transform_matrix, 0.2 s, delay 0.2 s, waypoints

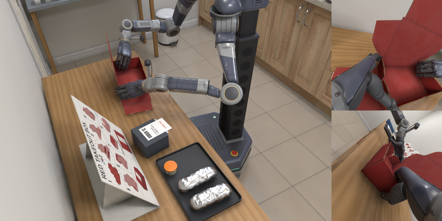R 524 -109 23, 40 24 -89, -9 97 22, 9, tips 15 28 125, 21 52 126, 4 52 126, -12 52 122, -28 55 109. L 500 104 56, -1 -84 -54, -99 -5 9, 96, tips 17 37 106, 21 -130 107, 4 -130 108, -13 -131 104, -30 -124 84. Base. Camera 559 1266 916, -13 -73 -67, -97 24 -6
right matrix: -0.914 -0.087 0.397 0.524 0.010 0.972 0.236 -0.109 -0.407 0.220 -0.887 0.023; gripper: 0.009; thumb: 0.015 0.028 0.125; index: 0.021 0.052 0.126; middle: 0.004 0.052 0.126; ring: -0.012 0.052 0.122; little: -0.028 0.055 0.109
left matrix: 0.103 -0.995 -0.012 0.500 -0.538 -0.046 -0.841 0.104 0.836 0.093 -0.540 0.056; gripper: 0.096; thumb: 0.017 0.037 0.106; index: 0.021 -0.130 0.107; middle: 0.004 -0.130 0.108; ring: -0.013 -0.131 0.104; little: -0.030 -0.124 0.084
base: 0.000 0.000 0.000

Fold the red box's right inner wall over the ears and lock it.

right matrix: -0.913 -0.087 0.398 0.526 0.012 0.971 0.239 -0.110 -0.407 0.223 -0.886 0.024; gripper: 0.000; thumb: 0.021 0.073 0.103; index: 0.019 0.032 0.115; middle: 0.005 0.040 0.119; ring: -0.012 0.045 0.118; little: -0.026 0.050 0.109
left matrix: 0.070 -0.998 -0.002 0.500 -0.540 -0.037 -0.841 0.105 0.839 0.060 -0.541 0.048; thumb: -0.003 0.029 0.108; index: 0.020 -0.129 0.108; middle: 0.004 -0.130 0.109; little: -0.030 -0.125 0.084
